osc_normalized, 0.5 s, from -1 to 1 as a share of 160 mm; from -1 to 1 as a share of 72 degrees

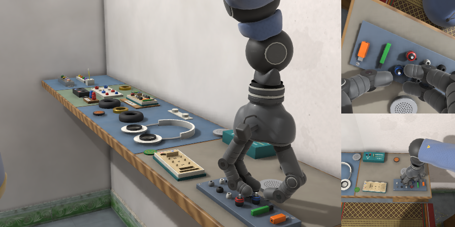R 676 -27 23, 0 1 -100, -70 72 1, 16, tips 0 -20 159, 15 18 161, -15 18 160. Camera 473 -696 361, 6 96 -26, 100 -6 0

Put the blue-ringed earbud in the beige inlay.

[-0.003, 0.001, -0.017, 0.000, 0.001, -0.008, 0.91, 0.000, 0.035, 0.001, 0.000, -0.035, 0.000, 0.000, -0.029, 0.000]
